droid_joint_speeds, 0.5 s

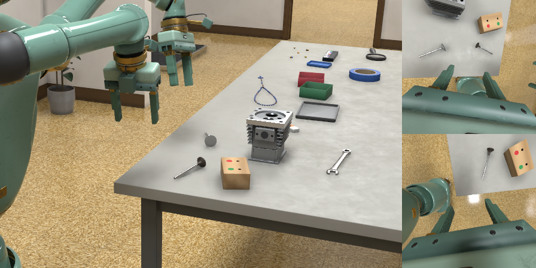R joints 125 -2 -90 80 -98 98 -53, 469 121 988, -2 19 -98, 96 27 3, 72. L joints 30 120 -5 122 146 -74 47, 438 370 1007, 28 -21 -94, 1 -97 22, 67. Torso joints 188. Camera 1238 -1038 1437, -44 84 -33, 88 47 3

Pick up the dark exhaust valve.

[-0.41, -0.29, -0.07, -0.44, -0.22, -0.47, 0.67, 0.55, -0.03, -0.19, 0.02, 0.09, -0.32, 0.38, 0.06, 0.55, 0.000]
